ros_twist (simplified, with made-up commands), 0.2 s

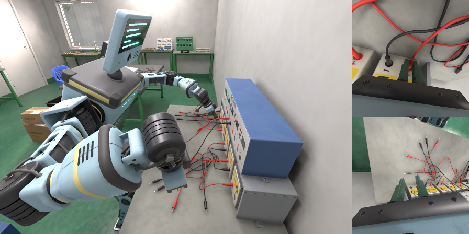R 475 -429 1066, 3 34 -94, -38 88 30, 28. L 665 302 840, 56 -1 -83, 0 100 -2, 10. Base. Camera 529 -728 1444, -13 85 -51, 99 14 -3

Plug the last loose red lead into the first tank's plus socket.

right_twist: {linear: {x: 0.000, y: 0.000, z: 0.000}, angular: {x: 0.00, y: 0.00, z: 0.00}}
right_gripper: {position: 0.028}
left_twist: {linear: {x: 0.001, y: 0.000, z: 0.001}, angular: {x: -0.02, y: 0.10, z: -0.04}}
left_gripper: {position: 0.000}
cmd_vel: {linear: {x: 0.000, y: 0.000}, angular: {z: 0.00}}
